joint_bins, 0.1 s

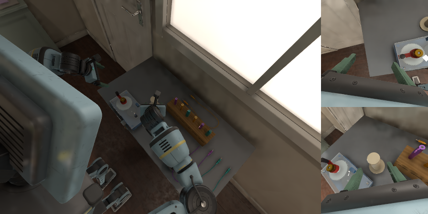R joints 117 28 -85 106 -120 59 40, 580 10 896, 48 47 -74, 69 -72 0, 69. L joints 112 70 -70 128 -111 84 25, 506 319 923, 49 1 -87, -46 -85 -26, 103. Torso joints 330. Base. Camera 345 -248 1574, 33 29 -90, 69 -72 2

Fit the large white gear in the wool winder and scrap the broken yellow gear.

128 128 128 128 128 128 128 161 124 136 131 129 125 120 149 250 128 128 128 128
